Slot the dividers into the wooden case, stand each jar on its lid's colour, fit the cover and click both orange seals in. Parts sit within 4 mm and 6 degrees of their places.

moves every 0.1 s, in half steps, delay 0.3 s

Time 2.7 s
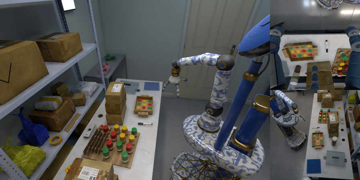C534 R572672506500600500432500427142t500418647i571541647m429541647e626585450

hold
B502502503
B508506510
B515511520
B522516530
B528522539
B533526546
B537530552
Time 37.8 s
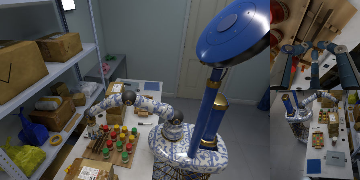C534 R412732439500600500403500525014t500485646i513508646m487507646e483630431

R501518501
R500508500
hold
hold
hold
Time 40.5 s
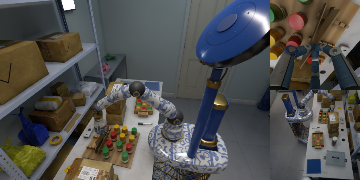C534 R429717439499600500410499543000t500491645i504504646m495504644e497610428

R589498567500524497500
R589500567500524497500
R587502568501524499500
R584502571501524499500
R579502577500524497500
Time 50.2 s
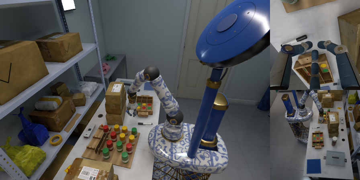C534 R484722488500600501443499582015t500485646i513508647m487508646e518597448

R421496429497474500500
R416498434499476499500
R411498439500476500500
R410496443499476501500
R407498446499474501500
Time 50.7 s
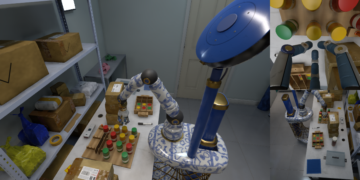C534 R465721466500600501425499566015t500485646i513508647m487508646e514598438

R407500446499474501500
R408504447499474501500e452542477
R408508447499476501500e449548477
R414518450499476501500
R422528456499478501500
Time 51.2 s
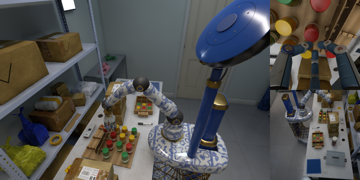C534 R440721450500600501411500546015t500485646i513508647m487508646e502606432

R441532469500482503500
R463534480500486503500
R482524490
hold
hold
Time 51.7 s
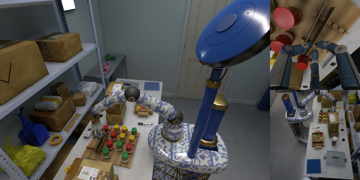C534 R420727438501600500404500527015t500485646i513508647m487508646e489621428

hold
hold
R501516501500498500500
R501534501
R499538501
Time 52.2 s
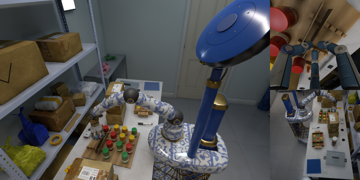C534 R418729438500600500403500525015t500485646i513508647m487508646e487624428

R500534500
R501526499
R500518500
R500508500
hold
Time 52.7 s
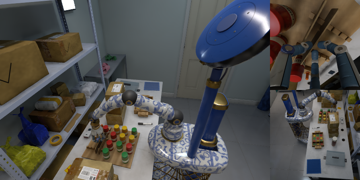C534 R418738438500600500403500525015t500485646i513508647m487508646e484628428

hold
Rt500502500i498498500m502499500
Rt500504500i496497500m504498500
hold
Rt500504500i496498500m504498500
Rt500504500i495497500m504498500
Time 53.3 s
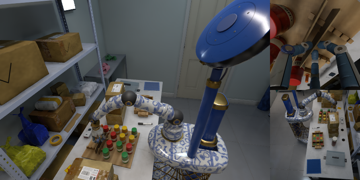C534 R418739438500600500403500525013t500486646i513507647m487507646e484629428

Rt500499500i499500500m504497500
Rm504497500
Ri501500499m505496500
Rt500516492i481488487m517490487
Rt500530481i466480470m531482470
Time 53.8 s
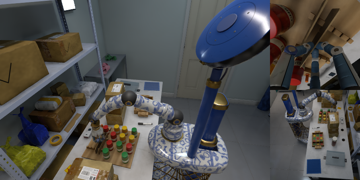C534 R418739438500600500403500525005t500488647i509506647m492505647e484629428

R500496500t500537471i459477454m538478453
R500478500t500535472i461477455
R501458499
R509436492500492500500t500533473i462477456
R520420486500482500500m537477455
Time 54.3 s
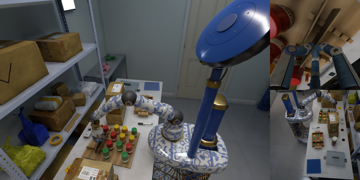C534 R418738438500600500403500525000t500492645i505504645m496504646e484629428

R542418489501476499500
R562428498501474499500
R581448516499472499500
R590466534499470499500
R594480544500470497500
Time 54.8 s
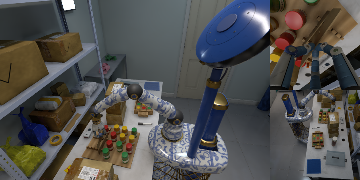C534 R425720435499600500401499511000t500492645i505504645m496504646e492616428

R594490550501470499500
R596496554501470499500
R593498557500472497500
R592500559500472497500
R590502563501470499500
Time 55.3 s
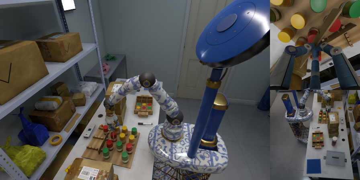C534 R450713446499600500402499483000t500492645i505504645m496504646e511599433

R584504568501470499500
R579504574500470497500
R567502582500470497500
R557502589501472499500
R552502595501472499500
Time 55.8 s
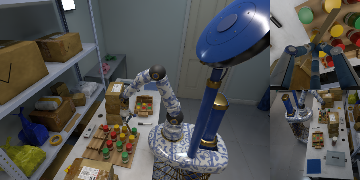C534 R474713463499600500410499456000t500492645i505504645m496504646e526592440

R546502598501470499500
R542502599501470499500
R539502599501470499500
R539502599501470499500
R539502599503470500500
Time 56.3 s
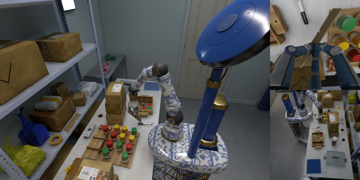C534 R489714488499600499426499433000t500492645i505504645m496504646e531592449

R538502601503470500500
R538502601503472500500
R538504601501472499500
R538504601501470499500
R536510599503470500500
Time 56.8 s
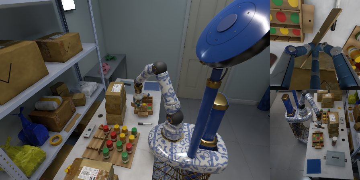C534 R500714516500600499448499414000t500492645i505504645m496504646e532597463

R536516596503470500500
R532524589503472500500e507546558
R528532577503476500500e504546552
R519536554501482501500e504540544
R513534533501486501500
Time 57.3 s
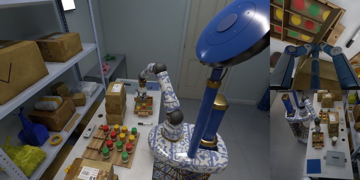C534 R510717543500600499474500403000t500492645i505504645m496504646e536606480

R503520514
R500506503
R499500499501500499500
hold
R500500500
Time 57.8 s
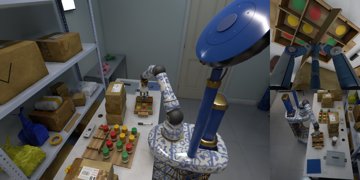C534 R514725554500600500487500401000t500492645i505504645m496504646e537616491

hold
R497500500496500496500
R494502500494500491500
R496506501
R500510500
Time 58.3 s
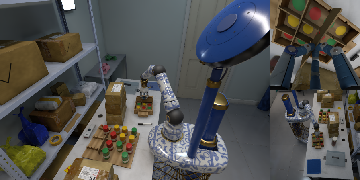C534 R514725554501600500487500401000t500492645i505504645m496504646e536616491

R501510499
R500510500
R500510500
R500512500
R497510500
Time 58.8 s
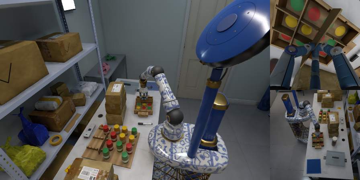C534 R513727554504600498487498401000t500492645i505504645m496504646e534618492

R494506500
R494502500
R499504501500500503500
R503506500500500506500
R504506499501500507500
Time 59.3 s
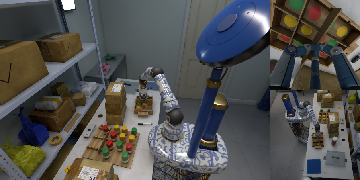C534 R513730554504600498487498401000t500492645i505504645m496504646e534620493

R503508500501500507500
R503510500
R501512499
R499510499
R500510500
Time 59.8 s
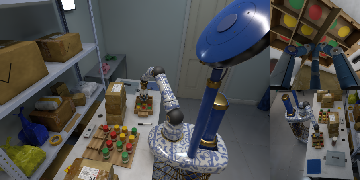C534 R513732554499600498487498401000t500492645i505504645m496504646e536620494

R500510500
R500510500
R501510499
R501512499
R500512500
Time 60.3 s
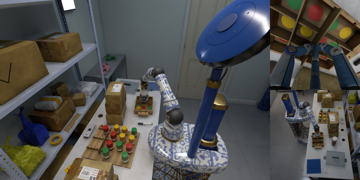C534 R513735554499600498487498401000t500492645i505504645m496504646e536621495

R500512500
R500510500
R500510500
R500510500
R500510500
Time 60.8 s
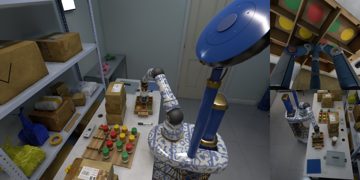C534 R513738554499600498487498401000t500492645i505504645m496504646e536623496

R500510500
R500508500
R500500500
hold
hold
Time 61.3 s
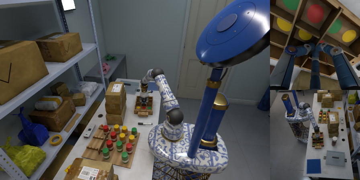C534 R513740554499600498487498401000t500492645i505504645m496504646e535625497

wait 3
Rt500528480i467480467m532480466
Rt500512494i485491490m515491490
Rt500499500i500500501m500500501
Rt500499500i501500500m499500500
Rt500499499i501500499m499500499
Rt500499499i501501499m499501499
Rt500497499i502501499m498501499
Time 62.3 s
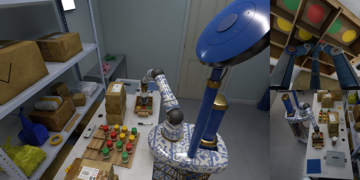C534 R513740554499600498487498401001t500489646i506505646m494505647e535624497

hold
hold
Rt500499501i503501501m496502501
R500496500i504501501m495502500
R501482499m496501500
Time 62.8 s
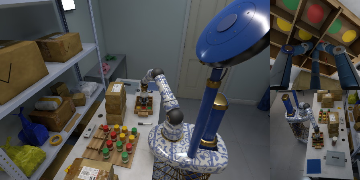C534 R513740554499600498487498401007t500486645i509506645m492506646e535625497

R500464497500498500500i502501501m497500500
R493448484500492500500t500499501i501501501
R485444467500486500500
R473450442500480500500i501500500
R465462422499476499500
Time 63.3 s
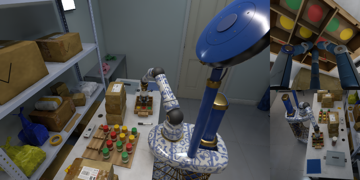C534 R513735553499600498489498401013t500485646i512507646m487507646e536622496

R461474412499474499500
R460484408499474501500
R460488405499474501500
R460492405500472500500
R457494405499472499500
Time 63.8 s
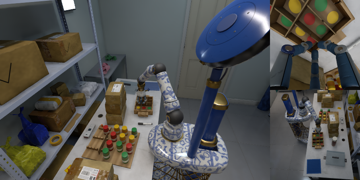C534 R505724534499600499510499400014t500484647i513508646m487507646e535609483

R457496405497474500500
R458496406499474501500
R458496406500472500500
R457496405500472500500
R457498405497474500500
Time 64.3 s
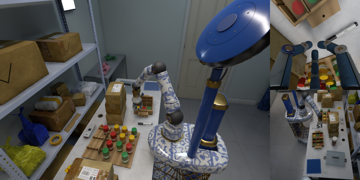C534 R493722508499600499535499406015t500484647i513508646m487507646e533600471

R455498406497474500500
R454496408500474500500
R452496409500474500500e475496463
R450496409499472501500
R444496412499472501500
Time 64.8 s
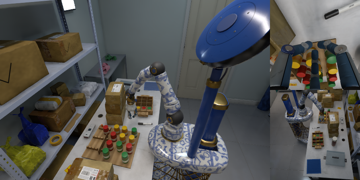C534 R481722482500600499558499418015t500484647i514508646m487507646e529597460

R438496418500474500500
R428498427500474500500
R420498436500472500500
R414498442499472501500
R411500447499474501500
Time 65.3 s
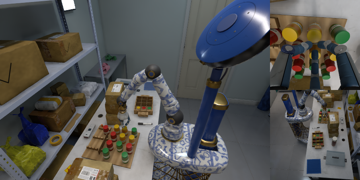C534 R465721458500600500577500436015t500484647i514508646m487507646e521597452

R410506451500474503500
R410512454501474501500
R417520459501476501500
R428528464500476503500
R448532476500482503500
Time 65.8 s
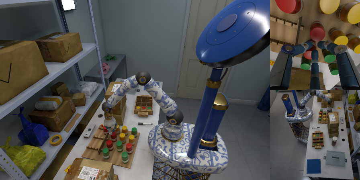C534 R441721443501600500591499458015t500484647i514508646m487507646e506606450

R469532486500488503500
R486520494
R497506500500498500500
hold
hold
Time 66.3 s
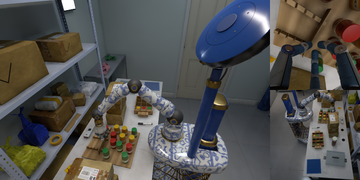C534 R426729436500600500597500475015t500484647i514508646m487507646e492619448

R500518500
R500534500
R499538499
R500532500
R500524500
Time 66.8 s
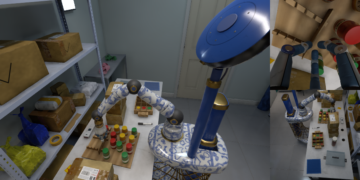C534 R426732436501600500597500475015t500484647i514508646m487507646e491621448

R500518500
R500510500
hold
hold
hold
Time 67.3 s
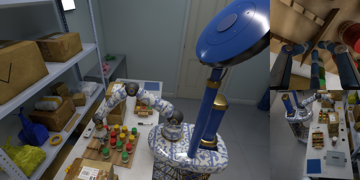C534 R426739435501600500597499475015t500484647i514508646m487507646e488625448

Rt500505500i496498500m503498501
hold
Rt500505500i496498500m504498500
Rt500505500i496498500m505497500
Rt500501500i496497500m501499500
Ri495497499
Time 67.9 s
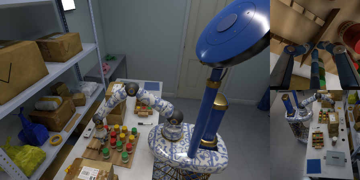C534 R426739435500600500597500475008t500488647i511506647m489506647e488625448

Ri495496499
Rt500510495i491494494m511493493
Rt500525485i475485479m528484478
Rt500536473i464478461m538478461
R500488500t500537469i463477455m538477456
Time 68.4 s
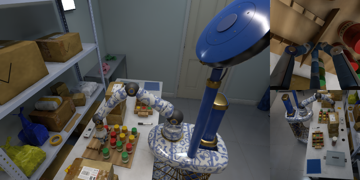C534 R426739435500600500597500475004t500488648i507505647m490505647e488625448

R500468500t500536470i463477456m538477456
R504444504500504500500t500535471i463477455
R513426513500512500500
R525416526500520500500t500534472e547442499
R542420540500526500500
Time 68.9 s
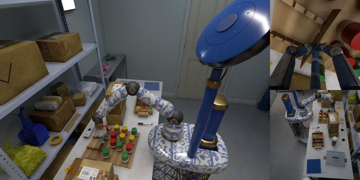C534 R426735436500600500597500474000t500493646i504505645m495505645e489624448

R559434546500528500500
R578454547499528499500
R590472546499528499500
R594486544500530497500
R594494547500530497500
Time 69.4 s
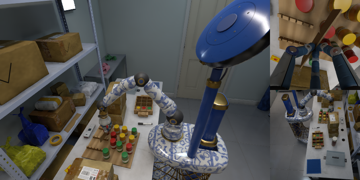C534 R437715445499600500589501454000t500492646i504505645m495505645e503608449

R592498553500530497500
R587500563500528497500
R577502573500528500500
R569502581500528500500
R563502587500530497500
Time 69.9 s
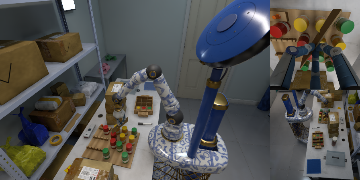C534 R463712458500600500573500431000t500492646i504505645m495505645e522596449

R559504588500530497500
R555504589501528499500
R555502592501528499500
R552504592501528499500
R550504594500528500500
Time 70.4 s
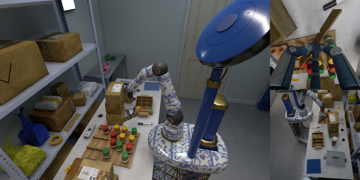C534 R481713481500600500551500414000t500492646i504505645m495505645e532593453

R550504594500530500500
R549504592501530499500
R548506594503528500500
R548510594503528500500
R548514594501528499500
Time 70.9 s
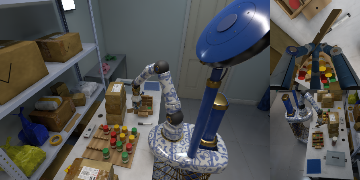C534 R495714507500600499525499403000t500492646i504505645m495505645e535595462

R545522588501528499500
R539532579501526501500e494534548
R531536562501522501500e493534541
R518536538501516499500
R510528518501510499500
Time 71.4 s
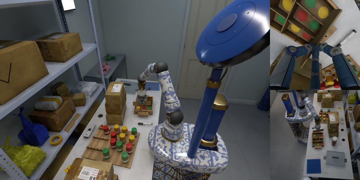C534 R508718532500600499498499400000t500492646i504505645m495505645e537602475

R503512506503504500500
hold
hold
hold
R500500500500500503500
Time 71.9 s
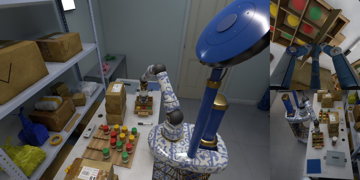C534 R512725539500600500488500401000t500492646i504505645m495505645e535609483

R501502501500500508500
R501506501500500508500
R501508501499500504500
R500510500
R500510500
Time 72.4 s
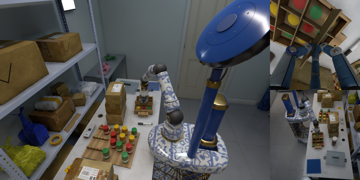C534 R512725540496600500488500401000t500492646i504505645m495505645e537608483

R499510499
R499510499
R500512500
R503510500
R506504500
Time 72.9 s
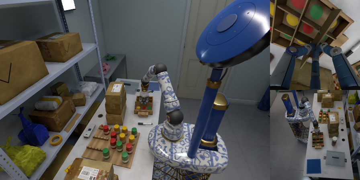C534 R512728540495600500487499401000t500492646i504505645m495505645e537610485

R504502499501500499500
R500504500501500496500
R497506500499500493500
R496508501499500493500
R497508500500500494500
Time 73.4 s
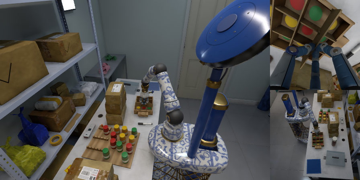C534 R513730539496600500488500401000t500493646i504505645m495505645e537610486

R499510499
R500512500
R500512500
R500510500
R499510501
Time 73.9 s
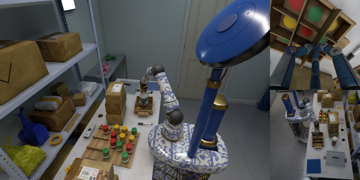C534 R512733539501600499488500401000t500493646i504505645m495505645e534612486

R499510501
R500510500
R501510499
R500512500
R500512500
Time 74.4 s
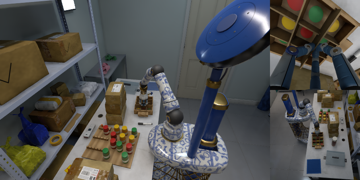C534 R512736540501600500488500401000t500493646i504505645m495505645e533614488

R500510500
R500510500
R500510500
R499510499
R499510499
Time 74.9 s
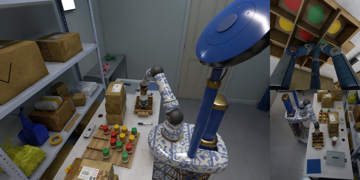C534 R512739540501600499488500401000t500493646i504505645m495505645e533616489

R500500500
hold
hold
hold
hold
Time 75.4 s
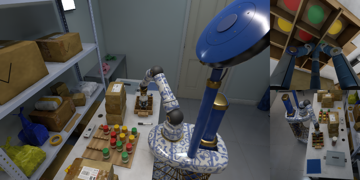C534 R512740540501600500488500401000t500493646i504505645m495505645e532617490

hold
hold
hold
hold
hold
